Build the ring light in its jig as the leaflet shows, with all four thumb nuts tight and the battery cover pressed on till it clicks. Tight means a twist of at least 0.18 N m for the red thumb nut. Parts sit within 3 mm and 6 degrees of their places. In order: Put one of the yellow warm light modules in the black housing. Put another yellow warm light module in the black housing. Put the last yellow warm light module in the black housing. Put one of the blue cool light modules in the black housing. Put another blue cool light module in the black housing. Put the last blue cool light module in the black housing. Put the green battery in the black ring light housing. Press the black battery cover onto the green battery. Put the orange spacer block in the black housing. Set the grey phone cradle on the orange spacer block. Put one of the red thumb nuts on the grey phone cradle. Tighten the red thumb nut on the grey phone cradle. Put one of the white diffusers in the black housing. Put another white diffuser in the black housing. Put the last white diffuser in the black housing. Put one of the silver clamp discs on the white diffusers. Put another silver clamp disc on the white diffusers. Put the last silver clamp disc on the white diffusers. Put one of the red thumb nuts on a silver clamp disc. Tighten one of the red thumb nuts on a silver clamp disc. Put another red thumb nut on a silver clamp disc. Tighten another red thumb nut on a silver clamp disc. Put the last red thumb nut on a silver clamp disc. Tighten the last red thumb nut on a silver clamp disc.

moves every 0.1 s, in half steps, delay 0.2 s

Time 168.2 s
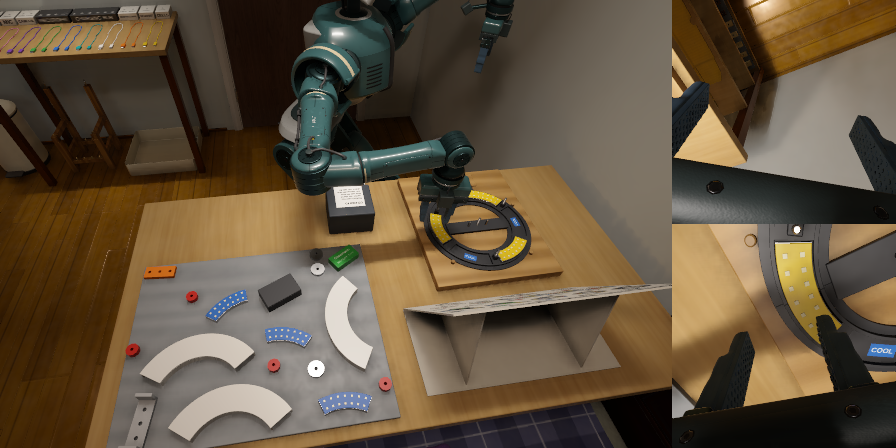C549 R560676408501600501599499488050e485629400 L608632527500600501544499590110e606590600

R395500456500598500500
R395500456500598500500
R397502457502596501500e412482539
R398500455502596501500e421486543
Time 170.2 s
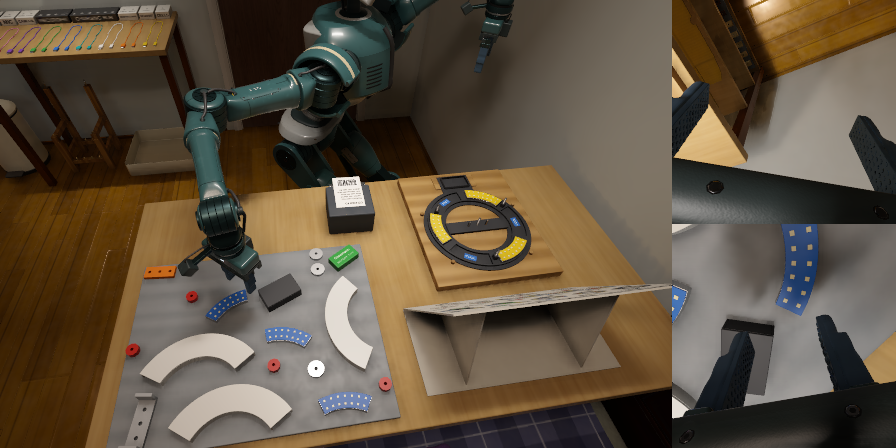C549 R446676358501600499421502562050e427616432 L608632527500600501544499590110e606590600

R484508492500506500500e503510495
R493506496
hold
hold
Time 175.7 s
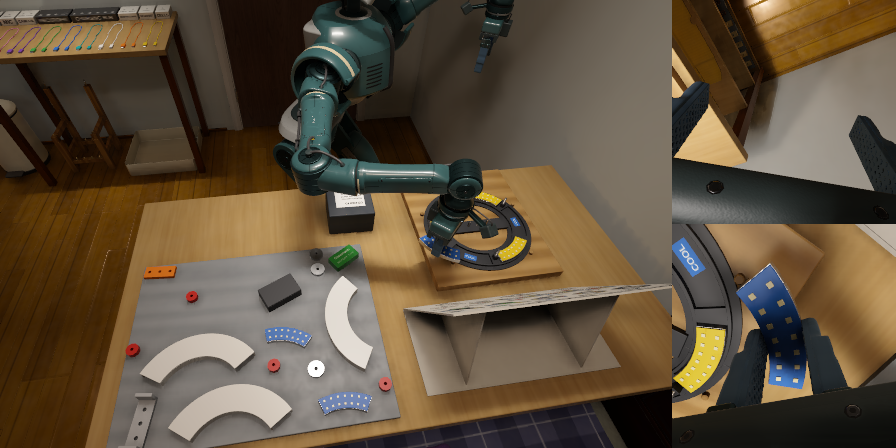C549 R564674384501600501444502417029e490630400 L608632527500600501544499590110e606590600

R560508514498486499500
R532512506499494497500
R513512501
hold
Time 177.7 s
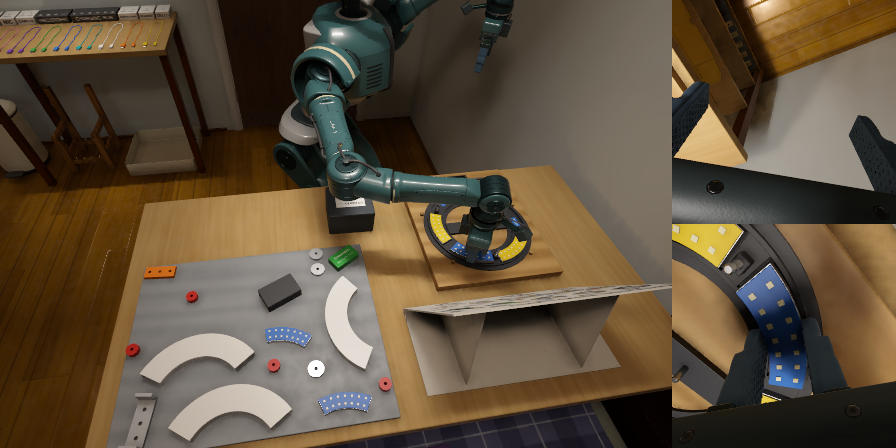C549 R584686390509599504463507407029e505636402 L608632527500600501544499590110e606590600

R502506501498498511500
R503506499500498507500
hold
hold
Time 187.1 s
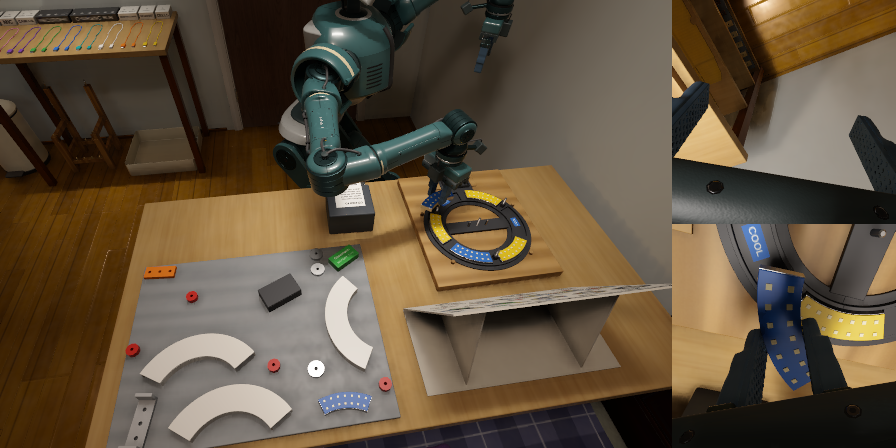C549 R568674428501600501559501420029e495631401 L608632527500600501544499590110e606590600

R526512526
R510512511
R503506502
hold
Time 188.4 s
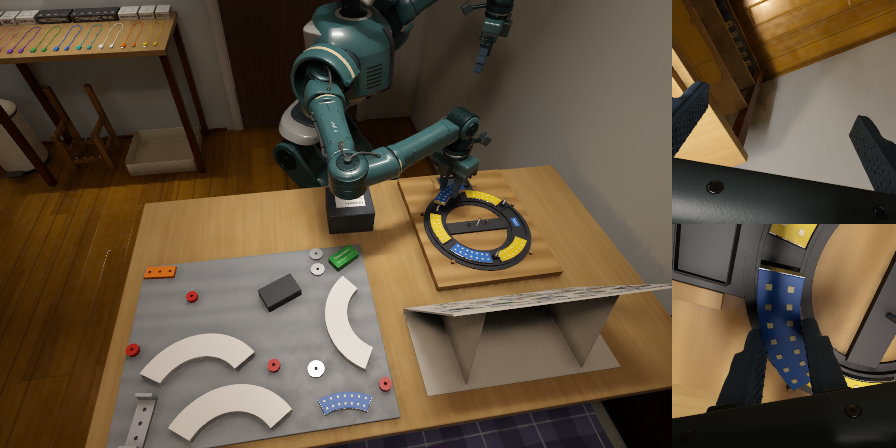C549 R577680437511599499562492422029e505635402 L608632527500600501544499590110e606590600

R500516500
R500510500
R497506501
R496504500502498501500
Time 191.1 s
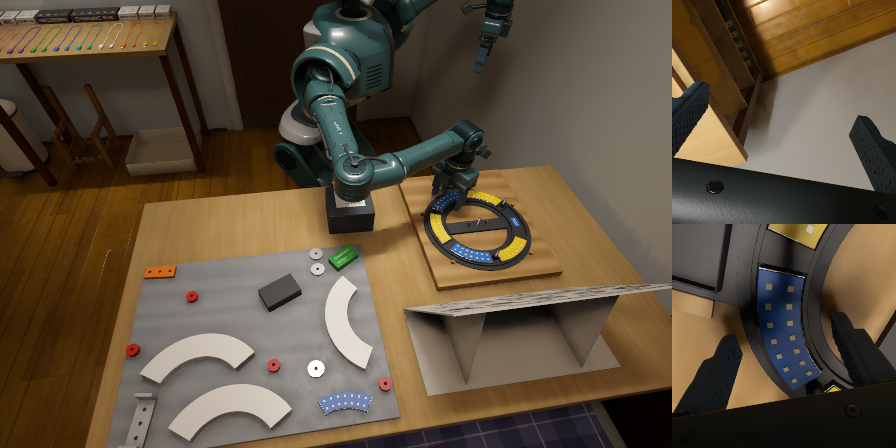C549 R577687437501600501563500422070e508637404 L608632527500600501544499590110e606590600

R496438491503504499500
R488458478504512498500
R474476451503526495500
R461492426504538493500
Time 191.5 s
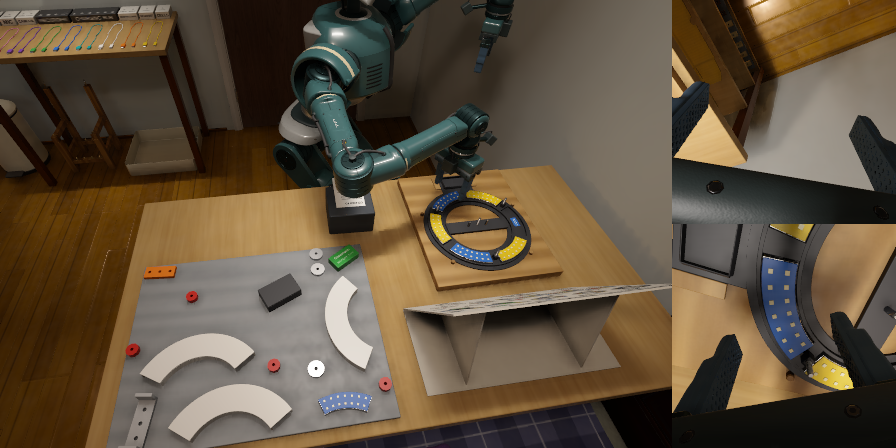C549 R576675436502600502562500422070e508633403 L608632527500600501544499590110e606590600

R449500407506548490500
R443500394505552489500
R440498388503554488500
R441500390503556488500
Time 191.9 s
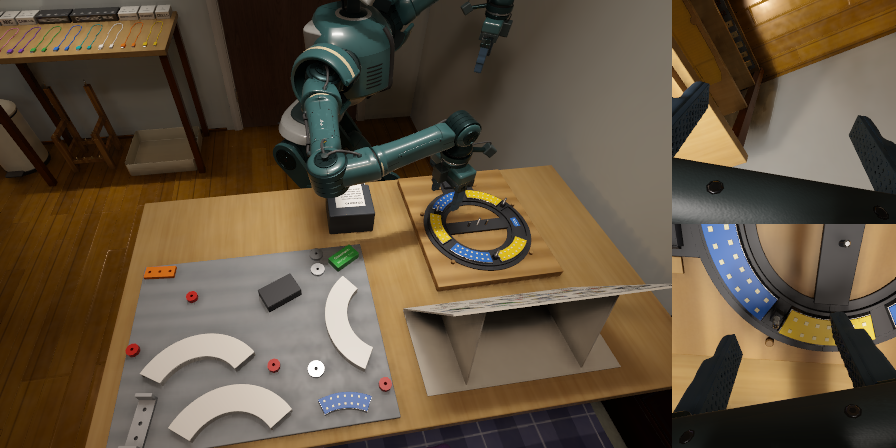C549 R569672421509600504539500408070e492631400 L608632527500600501544499590110e606590600

R441500390501556487500
R442500389500556486500
R442500389498556487500
R441500390496554488500
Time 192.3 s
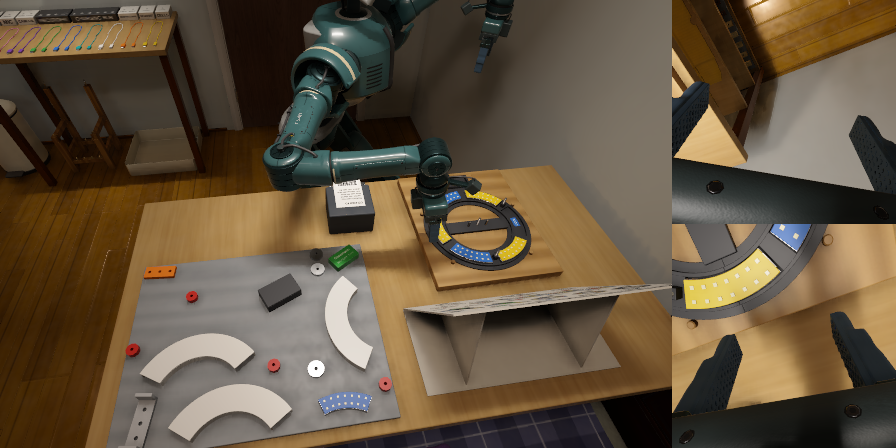C549 R556672395519598500497501400070e471628402 L608632527500600501544499590110e606590600

R442498389493554489500
R440498388493556489500
R440500388493556489500
R439500386490556489500
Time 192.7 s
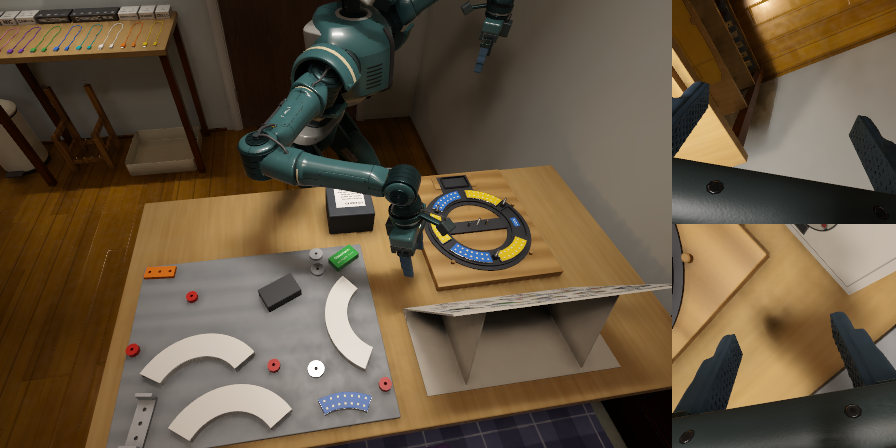C549 R543672370527596488455501410070e459625406 L608632527500600501544499590110e606590600

R439500389488556493500
R440498388488556493500
R442500389487554494500
R440498388486554496500
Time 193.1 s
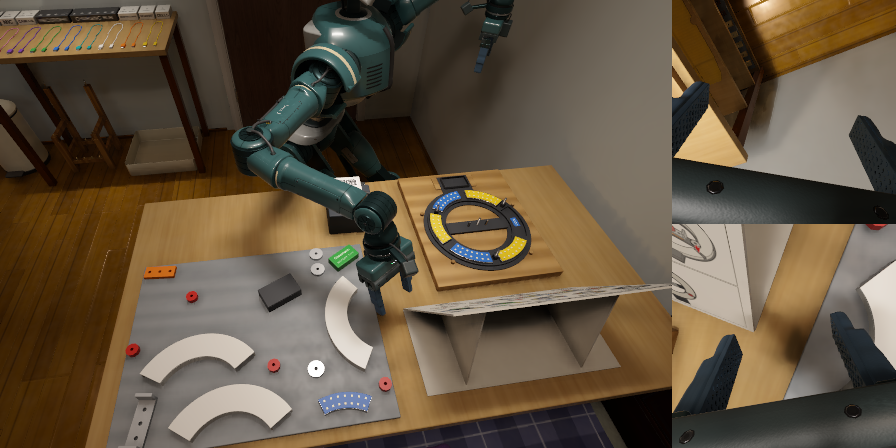C549 R529671345525592471422502438070e456623408 L608632527500600501544499590110e606590600

R442498389486552496500
R443502391485550498500e555514480 Le500500500
R454514408487538499500
R464522426488524500500
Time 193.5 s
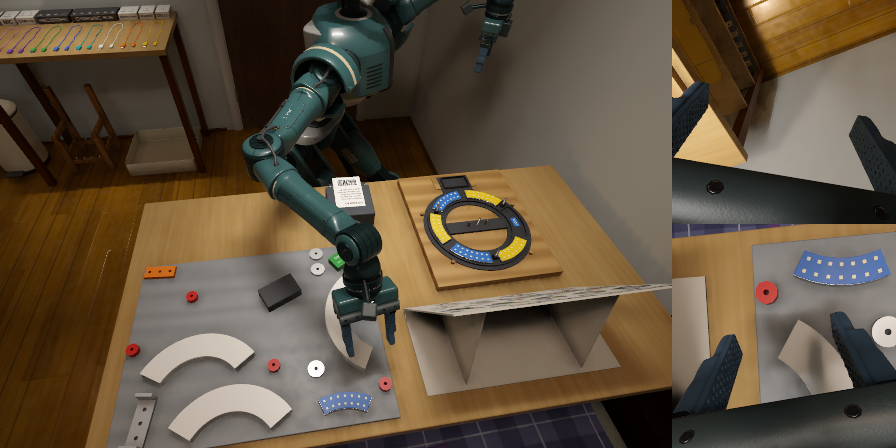C549 R516671319514588455403502475070e463626405 L608632527500600501544499590110e606590600

R476526452492512502500
R490520475
hold
R503504499
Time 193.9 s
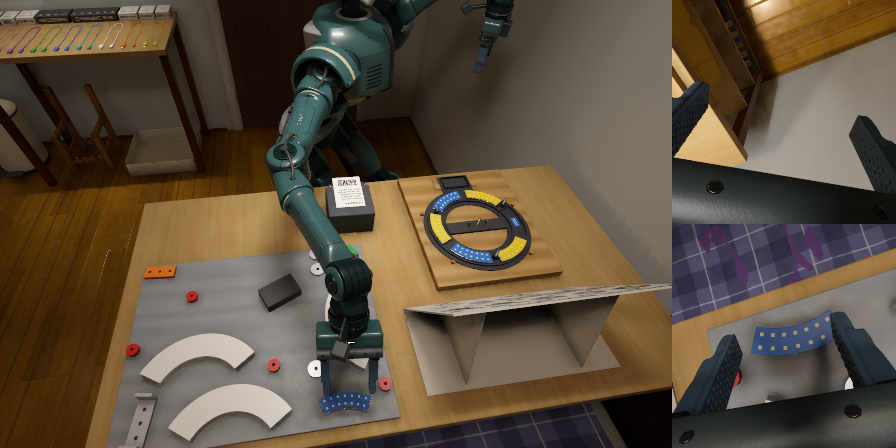C549 R507676303504584446400502495070e475629402 L608632527500600501544499590110e606590600

hold
hold
hold
hold
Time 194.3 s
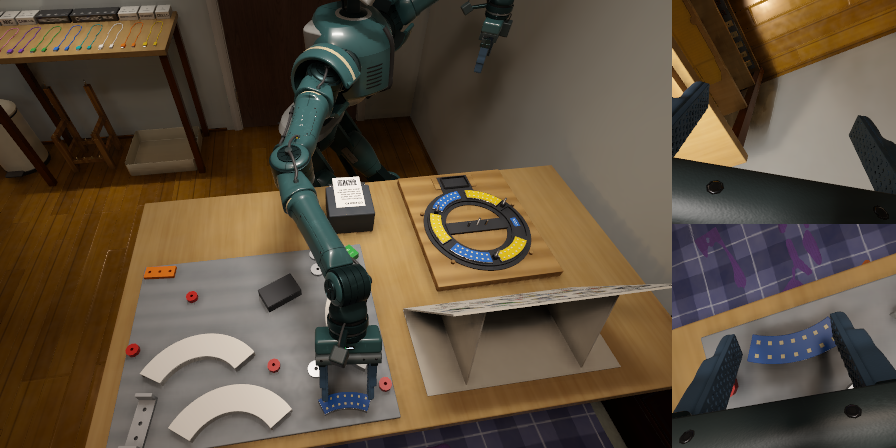C549 R506677302504584446400501495070e476630401 L608632527500600501544499590110e606590600

R500500500498500499540
hold
hold
hold
hold
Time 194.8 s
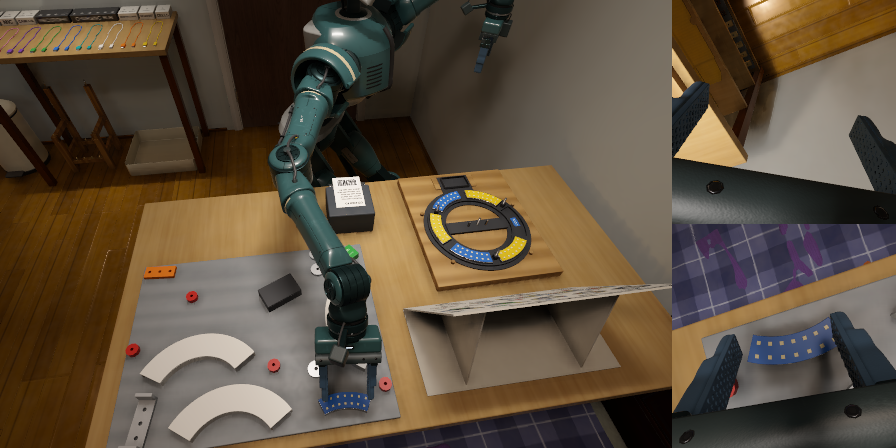C549 R506677302504583445400502495070e475630402 L608632527500600501544499590110e606590600

hold
hold
hold
hold
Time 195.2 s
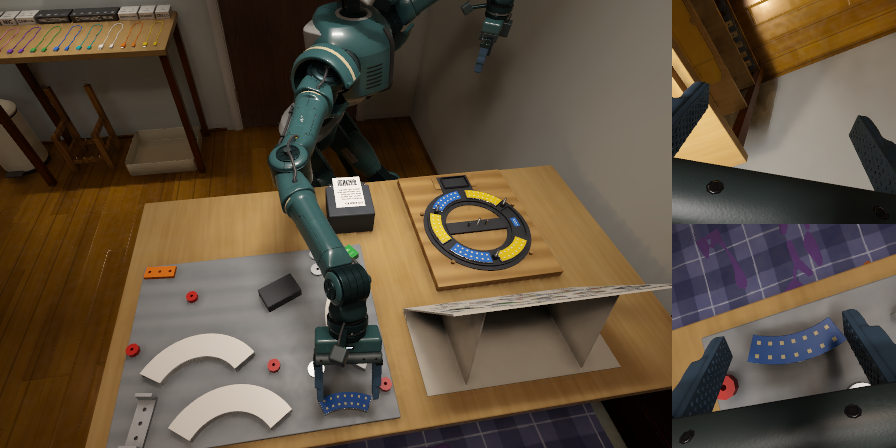C549 R506677302504584445400502495091e475630402 L608632527500600501544499590110e606590600

hold
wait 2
R502504501
R502510501
R498522503500498500500
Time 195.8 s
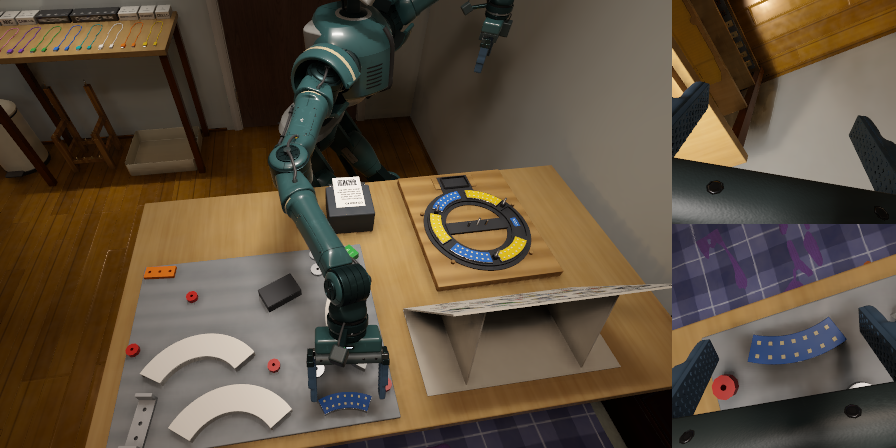C549 R506677302504584445400502495110e475630402 L608632527500600501544499590110e606590600

R495538508500494500500
R494548510500494500500
R497548505
R502542501
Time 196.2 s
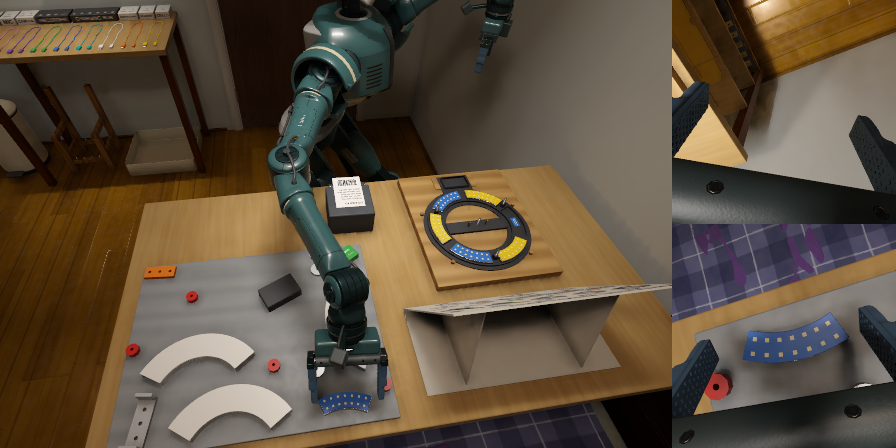C549 R506682303505584445400501493110e473631402 L608632527500600501544499590110e606590600

R503528499
R500512500
R500504500
hold
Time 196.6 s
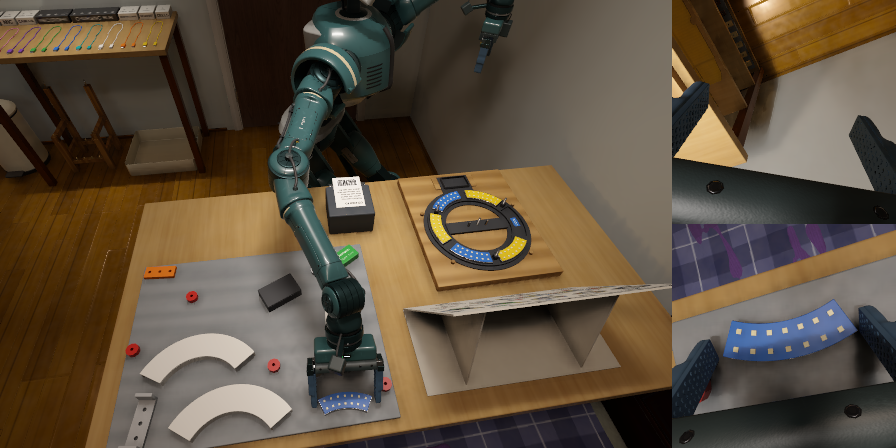C549 R506691304506584445400502492110e474633402 L608632527500600501544499590110e606590600

hold
hold
R500500500500500500460
R500500500500500500460
R500500500500500500460
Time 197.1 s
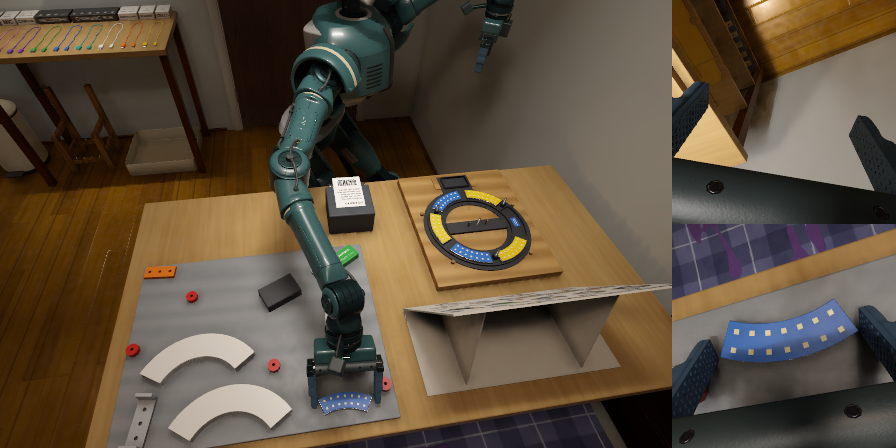C549 R506692304506584445400502492110e474633402 L608632527500600501544499590110e606590600

R500500500500500500490
R500500500500500500490
R500500500500500500490
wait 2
R500494500
R500484500
R499470502
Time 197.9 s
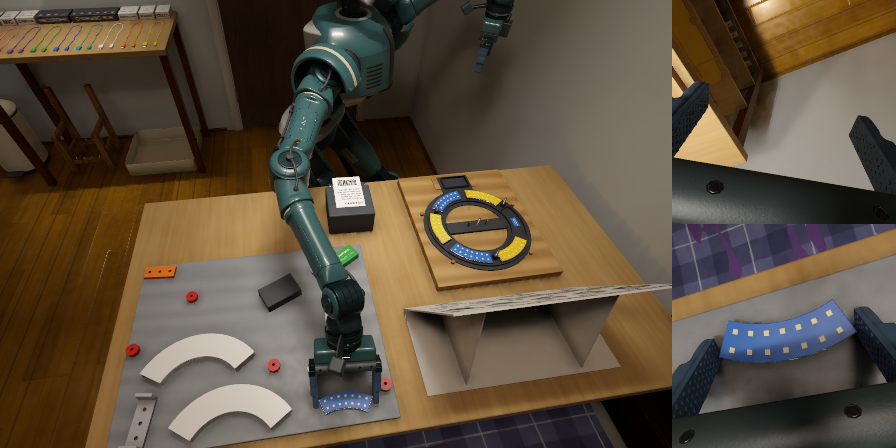C549 R506692304506584445400502492103e474633402 L608632527500600501544499590110e606590600

R499458502
R490462508
R480478521
R459492540
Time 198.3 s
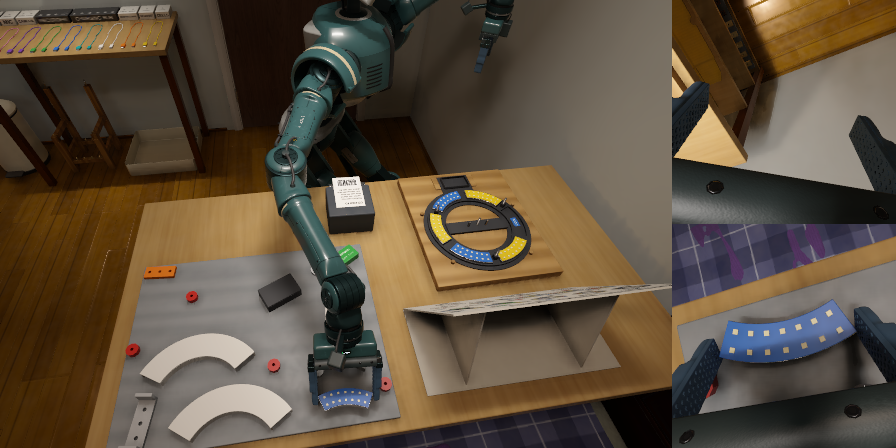C549 R506686304506584445400502492103e472631402 L608632527500600501544499590110e606590600

R440498562
R427500579500500500500
R419502589e401442561
R419502589e415446565
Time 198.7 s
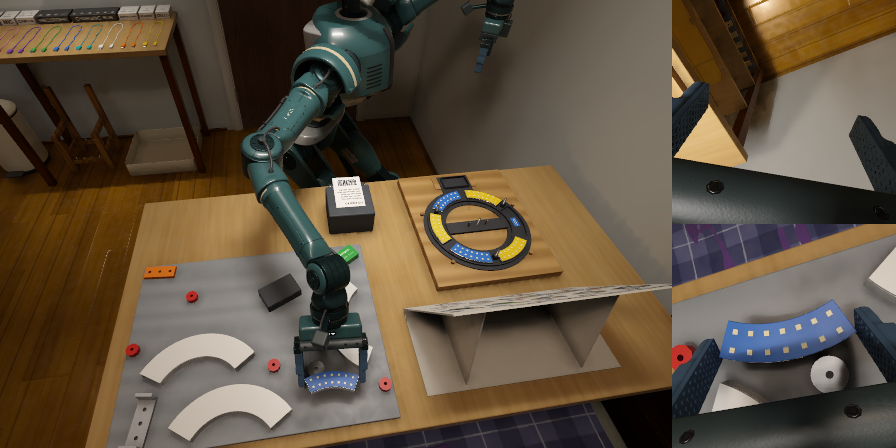C549 R497682312505583445400501492103e457625407 L608632527500600501544499590110e606590600

R429502580e429458564
R444504564e451464552
R464508539e474478531
R478522520e490494513
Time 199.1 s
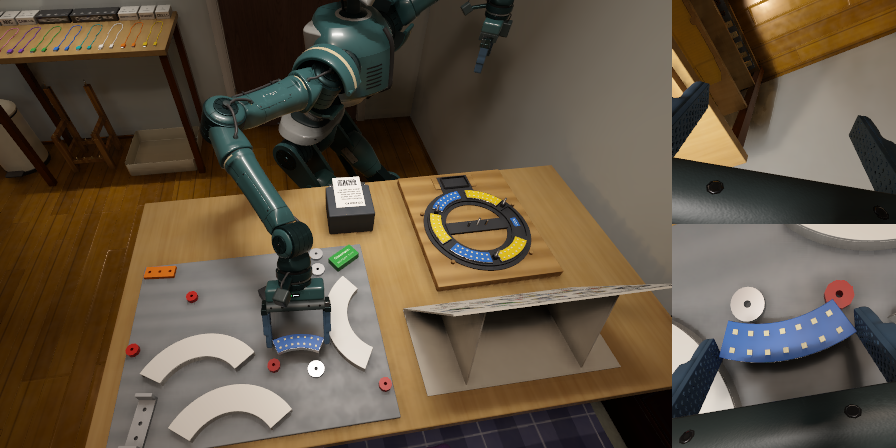C549 R480682331505583444400501492103e438613421 L608632527500600501544499590110e606590600

R491536506
R499538502
R500528500
R498514499
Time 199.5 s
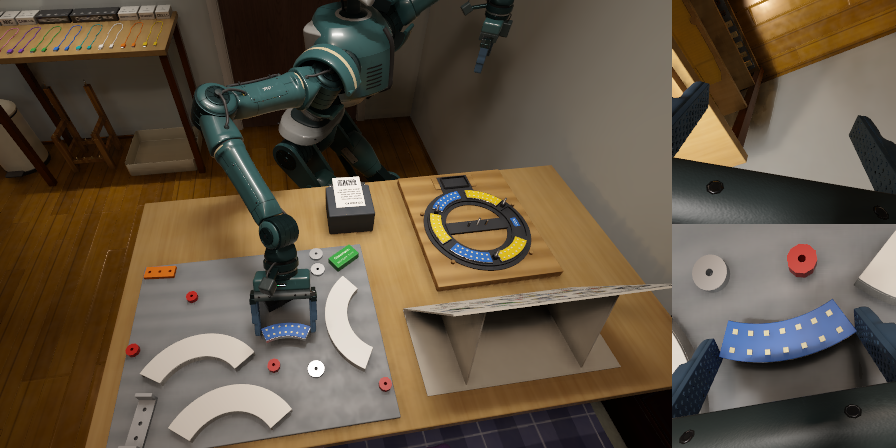C549 R475687336505583445400501492103e434610425 L608632527500600501544499590110e606590600

R500506500
hold
hold
hold
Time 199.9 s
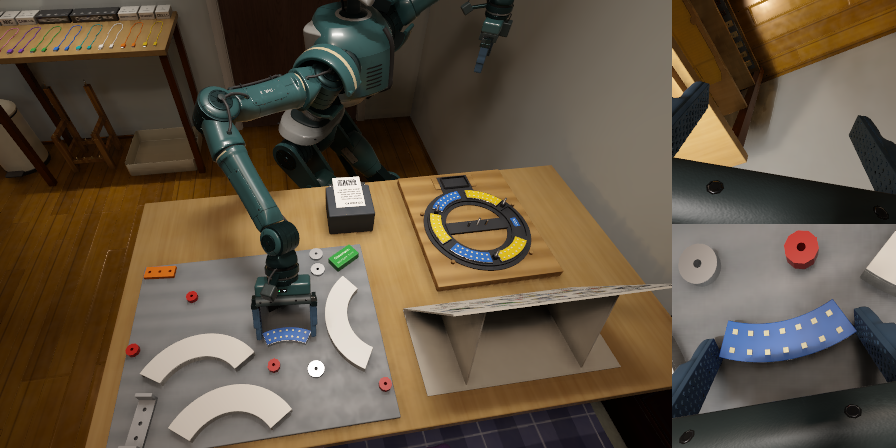C549 R475691336505583445400501492103e435611424 L608632527500600501544499590110e606590600

R500498500500500500510
hold
R500500500
hold
hold
